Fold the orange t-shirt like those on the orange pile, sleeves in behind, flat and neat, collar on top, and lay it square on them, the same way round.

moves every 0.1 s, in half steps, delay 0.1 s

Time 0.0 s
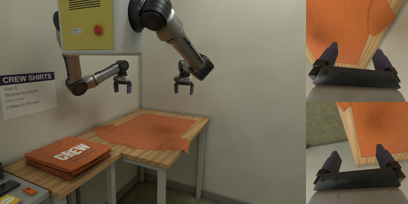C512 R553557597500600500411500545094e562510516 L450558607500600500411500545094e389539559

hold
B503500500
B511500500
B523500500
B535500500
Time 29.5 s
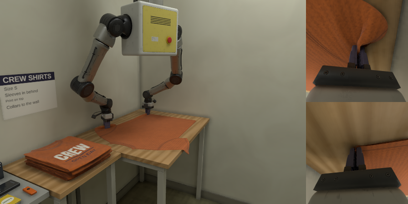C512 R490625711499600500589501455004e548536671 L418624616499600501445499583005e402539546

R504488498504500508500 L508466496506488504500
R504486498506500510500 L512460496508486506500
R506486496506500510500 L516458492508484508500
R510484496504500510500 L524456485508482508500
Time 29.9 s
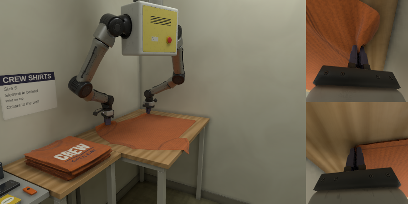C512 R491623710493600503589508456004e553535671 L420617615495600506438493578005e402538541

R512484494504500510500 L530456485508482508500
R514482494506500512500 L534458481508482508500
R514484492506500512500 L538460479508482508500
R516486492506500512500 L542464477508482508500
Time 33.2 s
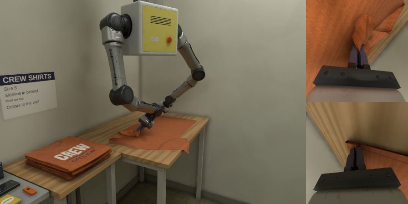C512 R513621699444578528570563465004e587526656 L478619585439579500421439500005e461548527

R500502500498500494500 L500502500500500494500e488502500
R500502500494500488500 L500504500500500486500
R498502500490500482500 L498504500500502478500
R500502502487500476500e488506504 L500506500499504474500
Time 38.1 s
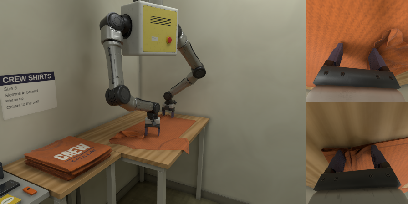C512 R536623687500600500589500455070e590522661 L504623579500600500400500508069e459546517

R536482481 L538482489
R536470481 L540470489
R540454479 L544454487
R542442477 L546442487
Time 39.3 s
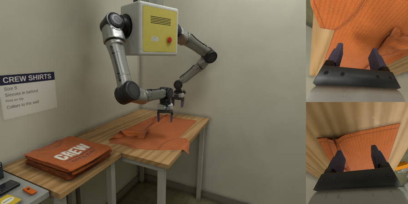C512 R553599679500600500589500455070e609494666 L522598574500600500400500508069e471541511

hold
hold
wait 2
R492500502500500500460 L486498498500496500480
R482502508500502500460 L470496497500488500500
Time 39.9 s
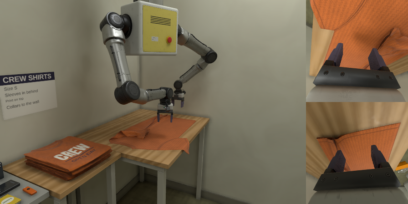C512 R553599679500600500589500455070e609494666 L522598574500600500400500508069e471541511

R468506513500504500460 L448492493500480500500
R458508517 L434492491500474500500
R452508519500504500460 L424492490500470500500
R452510519500504500461 L420494490500470500500
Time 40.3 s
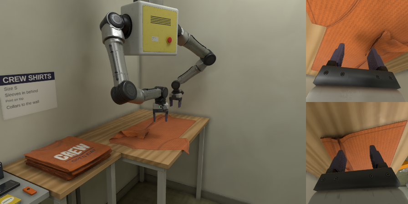C512 R547600681500600500588500453059e606499666 L512597572500600500400500495058e466540505

R456514517500504500500 L418496492500470500500
R456514517500504500500 L418498492500468500500
R458516517500504500500 L418500492500466500500e459488471
R460516517500504500500 L418502490500468500500
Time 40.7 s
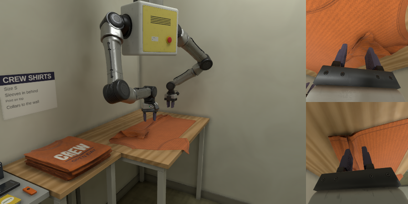C512 R538602685500600500587500451023e601508665 L495596570500600500404500473049e458538498

R462518517500506500500 L418504492500468500500
R462518517 L418506492500468500500
R466522513500504500500 L418508494500468500500
R468522513502504500500 L416510492500468500500
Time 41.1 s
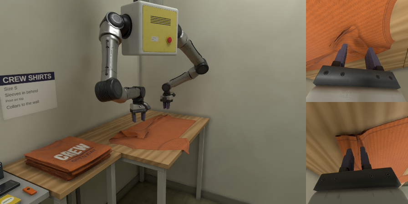C512 R529607689500600500585500448020e592517665 L476597568501600500414501448049e449534491

R468524513502506500500 L416512492500468500500
R470524513 L418514492500468500500
R474524511500504500500 L420516494500470500500
R476524511500504500500 L426516496500472502500e470494495
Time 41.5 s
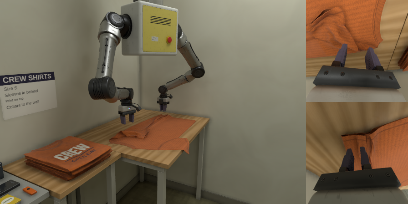C512 R523611691500600500583500445020e587522664 L460599566501600500427501432049e444532488

R482520506 L440514497500478502500
R488514504500502500500 L458510497500484500500
R496506502 L482504496
L496502498
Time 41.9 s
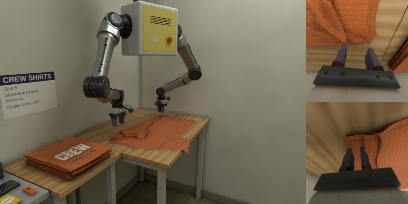C512 R519616692500600500582500443020e582526664 L447602565501600500440501420049e439531487

R500500500
hold
hold
R500506500
R500514500
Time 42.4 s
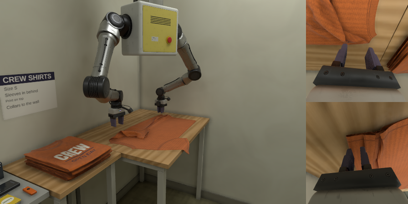C512 R519616692500600500582500443020e582527664 L447602565501600500440501420049e439531487

R500520500
R500522500
R500522500500500502500
R500522500
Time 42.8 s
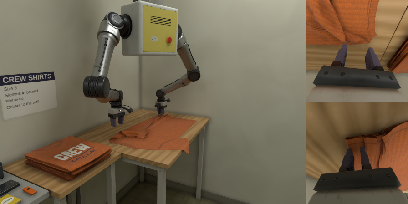C512 R519620693500600500582500443020e580528663 L447602565501600500440501420049e439531487

R500520502
R498516502e490512490
R500510502
hold
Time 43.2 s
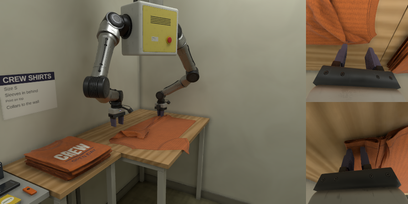C512 R518624693499600500582501443020e578530662 L447602565501600500440501420049e439531487

hold
R500500500
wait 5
R500502500
R500504500
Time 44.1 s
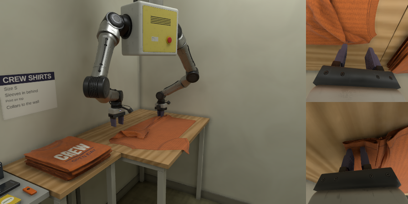C512 R519624693499600500582501443020e578531661 L447602565501600500440501420049e439531487

hold
hold
R500502500
R496502502
R492502504500498498500
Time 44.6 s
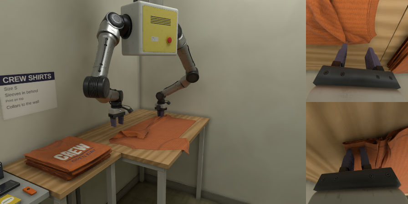C512 R519625693499600500582500443020e578531661 L447602565501600500440501420049e439531487

R488502506
R484502508500496500500
R482502508500494500500
R482502510500494500500
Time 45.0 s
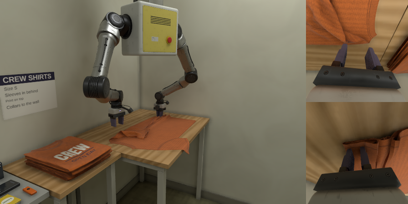C512 R516625694500600500584500445020e574532662 L447602565501600500440501420049e439531487

R482504510500494500500
R482504510500494500500
R482502508500494500500
R482502508500494500500
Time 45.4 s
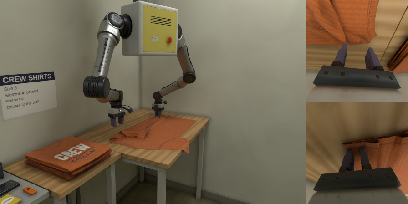C512 R512625696500600500586500449020e572532664 L447602565501600500440501420049e439531487

R482504508
R482502510500496500500
R482502510500494500500
R482504510500494500500
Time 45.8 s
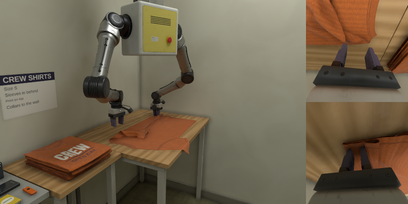C512 R509625698501600500588499452020e569533665 L447602565501600500440501420049e439531487

R484502506500496500500
R488502504
R494504502500498502500
hold
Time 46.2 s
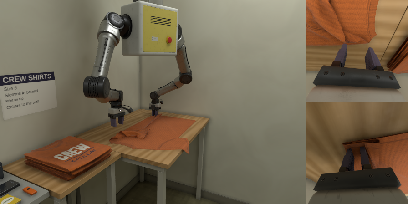C512 R506625699501600500589499454020e566534666 L447602565501600500440501420049e439531487

hold
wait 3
L502500500500500500522
L516498502500502500500
L536498503500504500500
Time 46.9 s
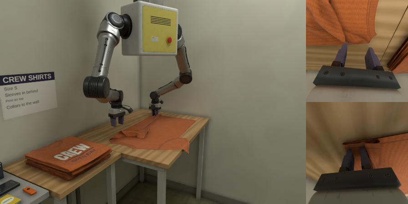C512 R506625700500600500589500455020e566534666 L448602565501600500439501420050e440531487

L558498505500508500500
L572500506500512500500
L578502506500514500500
L576506506500516500500
